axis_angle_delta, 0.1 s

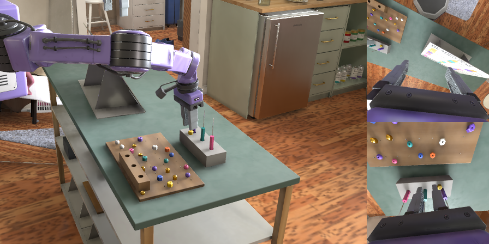R 593 -335 109, 13 -2 -99, 11 99 0, 24. L 561 42 403, 0 0 -100, 0 100 0, 94. Base. Camera -214 -1242 721, 58 68 -45, 77 -64 4

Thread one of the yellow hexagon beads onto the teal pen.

right position: 0.3 2.4 -1.1; rotation: -0.02 -0.73 0.69 9.8
left position: 0.1 0.1 -0.1
base: 0.0 0.0 0.0
